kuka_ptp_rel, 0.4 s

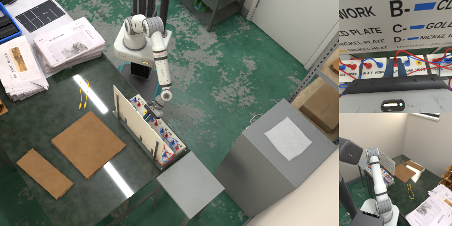R joints -37 41 99 -66 46 122, 637 243 159, 57 -40 -71, -57 -82 1, 11. Torso joints 480. Base. Camera 1522 448 1888, -50 -4 -87, -26 96 10

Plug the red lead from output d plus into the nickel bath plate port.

PTP_REL {A1 0.03, A2 2.08, A3 -0.64, A4 -1.40, A5 -0.19, A6 2.12}
GRIP(0.4)
